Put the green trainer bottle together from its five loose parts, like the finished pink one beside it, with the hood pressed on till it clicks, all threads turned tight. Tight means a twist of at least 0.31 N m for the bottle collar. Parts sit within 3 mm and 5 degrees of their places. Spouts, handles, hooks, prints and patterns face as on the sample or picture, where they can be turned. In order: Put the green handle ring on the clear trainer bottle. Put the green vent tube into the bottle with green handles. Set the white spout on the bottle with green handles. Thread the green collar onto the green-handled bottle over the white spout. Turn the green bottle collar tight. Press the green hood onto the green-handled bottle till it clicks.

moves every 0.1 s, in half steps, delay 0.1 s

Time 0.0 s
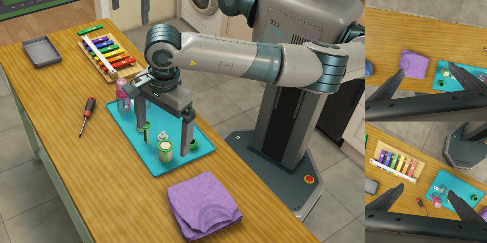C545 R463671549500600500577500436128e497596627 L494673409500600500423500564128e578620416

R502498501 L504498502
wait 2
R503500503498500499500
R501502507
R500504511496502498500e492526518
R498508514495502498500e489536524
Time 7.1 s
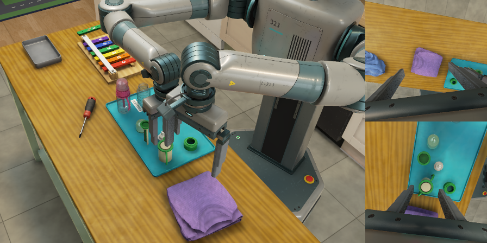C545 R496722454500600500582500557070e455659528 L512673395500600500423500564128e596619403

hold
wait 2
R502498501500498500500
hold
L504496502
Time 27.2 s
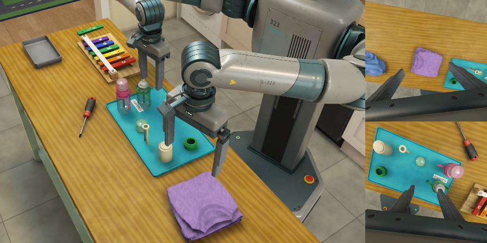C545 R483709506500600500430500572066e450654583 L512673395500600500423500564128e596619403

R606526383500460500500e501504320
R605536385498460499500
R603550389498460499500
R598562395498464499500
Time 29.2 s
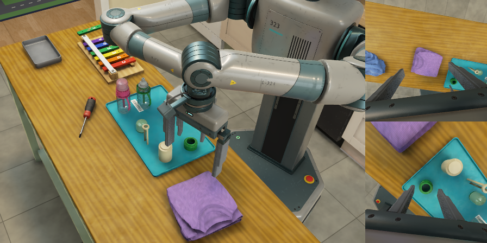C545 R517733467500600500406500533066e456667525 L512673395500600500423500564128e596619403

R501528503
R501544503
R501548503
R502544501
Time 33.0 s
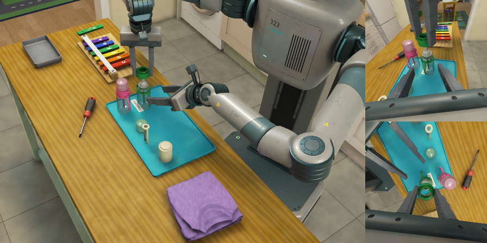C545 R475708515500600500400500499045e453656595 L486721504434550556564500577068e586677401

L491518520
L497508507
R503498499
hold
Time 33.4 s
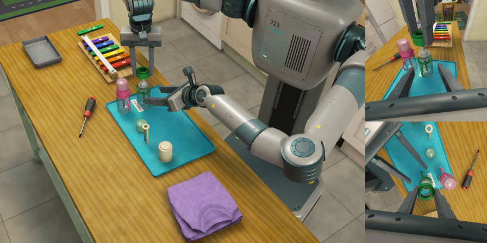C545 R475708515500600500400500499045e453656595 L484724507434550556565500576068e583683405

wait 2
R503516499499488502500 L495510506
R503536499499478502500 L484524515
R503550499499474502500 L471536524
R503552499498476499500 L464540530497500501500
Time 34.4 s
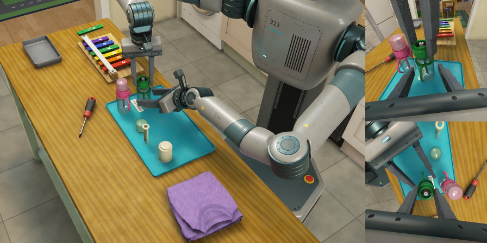C545 R475718515500600500401500484045e454660596 L476733514434550556565500576068e577689413

L487510514
R502508501 L495504506
hold
L502498501500500500485
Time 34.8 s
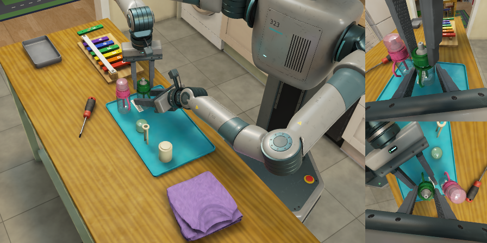C545 R475721515500600499401500483045e454661596 L473735516434550556565500576055e574690416

hold
hold
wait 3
R503502499500520500500
R503502499500544500500
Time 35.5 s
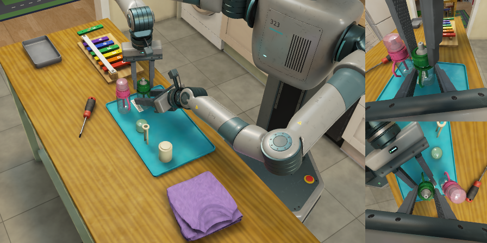C545 R475721515500600499401500483045e454661597 L473735516434550556565500576048e574690416

R503502499500578500500e497494497
R503502499500604500500
R503502499500624500500
R503502499500634500500
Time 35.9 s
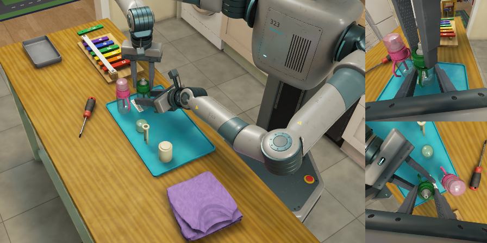C545 R475721515500600500401500511045e454660596 L473735516434550556565500576048e574690416

R503500499500640500500
R503500499500642500500
R503500499500642500500e498500499
R503500499500642500500
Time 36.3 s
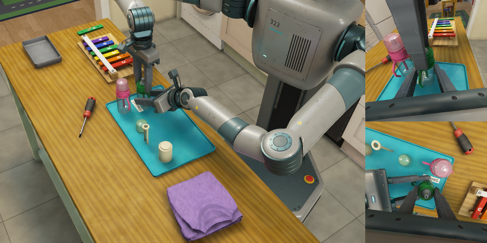C545 R475722515500600500443500582045e454661596 L473735516434550556565500576048e574690416

R503500499500642500500
R503500499500642500500
R503500499500642500500e498498499
R503500499500642500500
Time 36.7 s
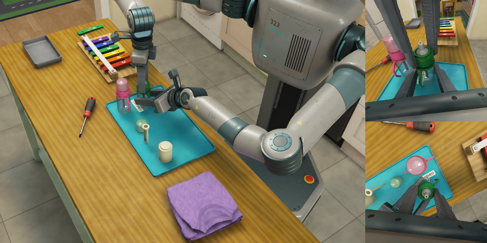C545 R475722514500600500521500598045e453661596 L473735516434550556565500576048e574690416

R503500499500642500500
R503500499500642500500
R503500499500642500500e500496500 Le497498501
R503500499498642499500
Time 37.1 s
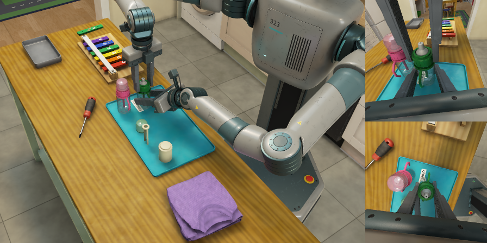C545 R475722514500600500580500561045e453660596 L473735516434550556565500576048e574690416

R503500499498642499500
R503500499500642500500
R501500498500642500500
R503500499500642500500
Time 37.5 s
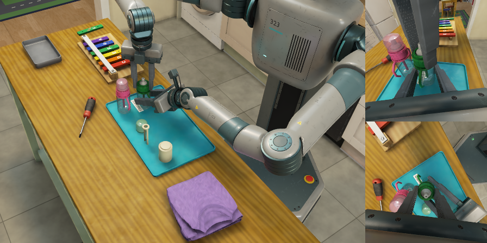C545 R475722514500600500596500474045e454660596 L473735516434550556565500576048e574690416

R502500501498642499500e499498502
R502500501498642499500
R502500501500642500500
R502500501500642500500
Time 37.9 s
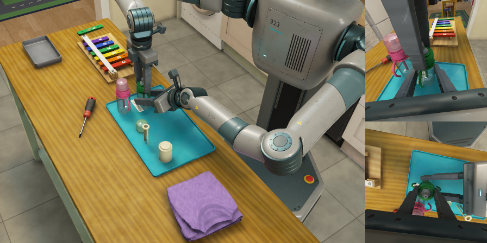C545 R475722514500600500547500412045e454660596 L473735516434550556565500576048e574690416

R503500499500642500500e501498498 Le497498501
R502500501500640500500
R502500501500630500500
R502500501500618500500
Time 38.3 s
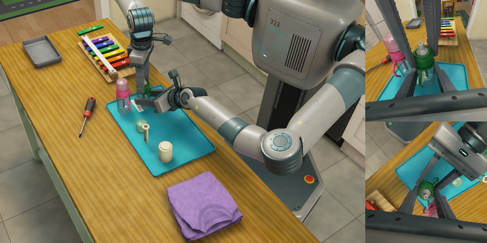C545 R475722515500600500468500405045e454659596 L473735516434550556565500576048e574690416

R502500501500596500500
R502500501500574500500
R502500501500546500500
R503500499500522500513
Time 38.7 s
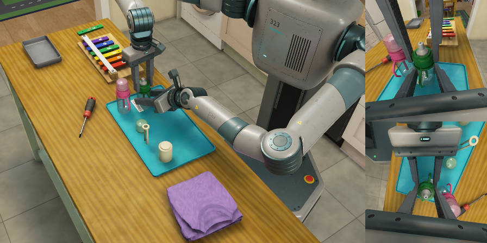C545 R475722515500600500421500439045e454660597 L473735516434550556565500576048e574690416

hold
hold
hold
R502496501499498502500
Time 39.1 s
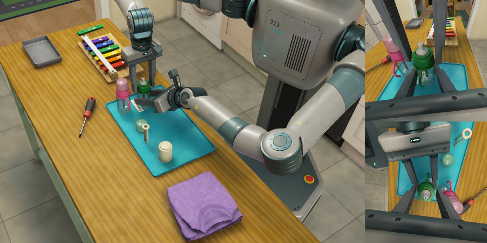C545 R475723514500600500415500447058e454660596 L473735516434550556565500576048e574690416

R502496501499480502500
R502496501499456502500
R502498501500422500500e498496499
R503498499500394500500
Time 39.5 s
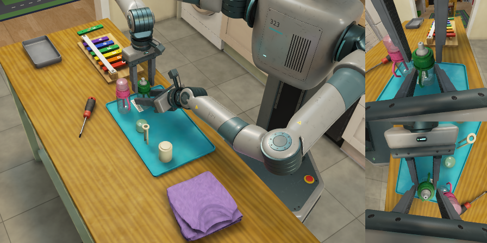C545 R475722515500600499424499435058e454660597 L473735516434550556565500576048e574690416

R503498499500372500500
R504498500502362501500
R502498501501356503500
R503498499499354502500e498500499
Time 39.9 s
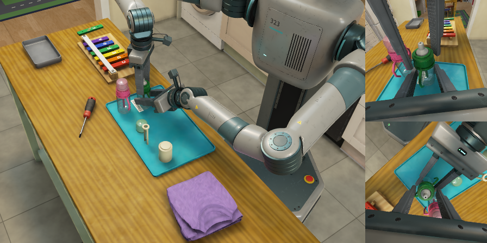C545 R475722514500600500486500401058e454660597 L473735516434550556565500576048e574690416

R503498499500354500500
R504498500500354500500
R504498502502354501500
R502498501499354502500e498500499
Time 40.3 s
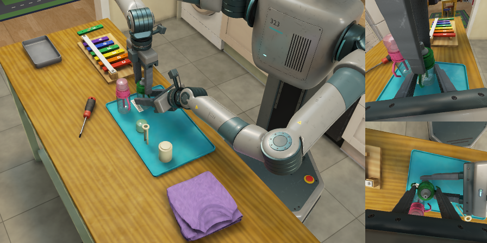C545 R475722514500600499564499424058e454660596 L473735516434550556565500576048e574690416

R502498501499354502500
R502498501499354502500
R504498502500354500500
R502498501502354501500e497500497
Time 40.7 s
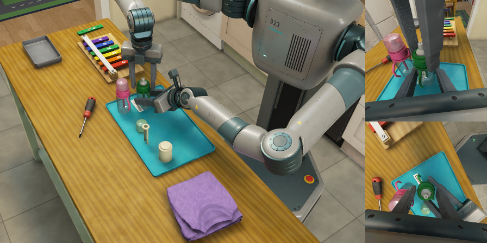C545 R475722514500600499600500497058e454660597 L473735516434550556565500576048e574690416

R503498499502354501500
R503496499499356502500
R503496499499364502500
R502498501499378502500
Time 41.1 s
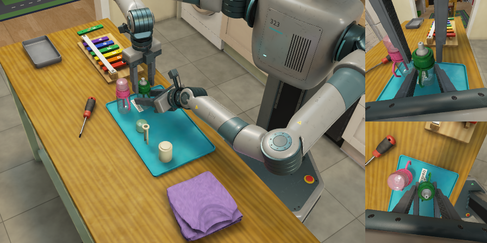C545 R475722514500600500569500572058e453660596 L473735516434550556565500576048e574690416

R502498501500402500500
R502498501500426500493e499496502
R503498499500454500500
hold
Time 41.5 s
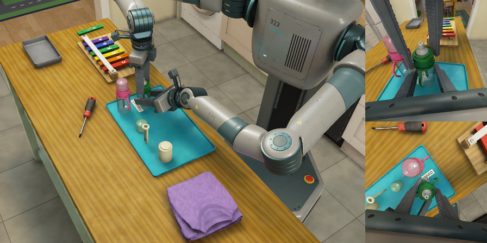C545 R475722514500600500520500598051e454661596 L473735516434550556565500576048e574690416

hold
R504498502500498500487
hold
hold
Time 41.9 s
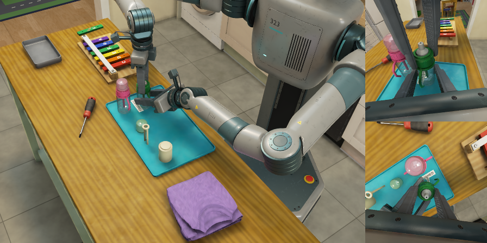C545 R475722514500600500514500599045e454660596 L473735516434550556565500576048e574690416

hold
hold
R503498499500500500504
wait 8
R504498500500520500500
R504498500500544500500
R503498499500576500500
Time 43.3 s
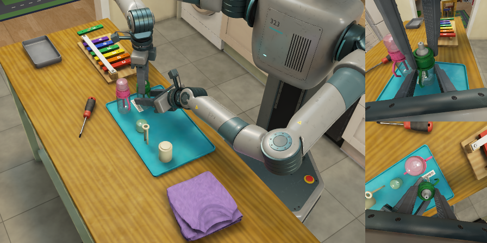C545 R475722514500600500516500599045e453660596 L473735516434550556565500576048e574690416

R503498499500600500500
R503498499500618500500
R503498499500628500500e500496500 Le497498501
R503498499500634500500
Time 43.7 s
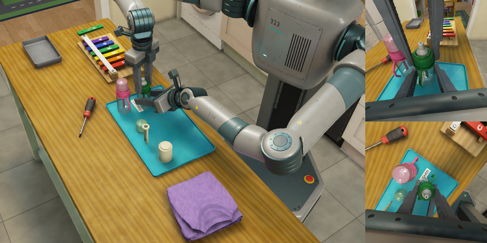C545 R475723514500600500562500578045e453660596 L473735516434550556565500576048e574690416

R504498500500636500500
R504498500500638500500
R504498500500636500500
R503498499498636499500
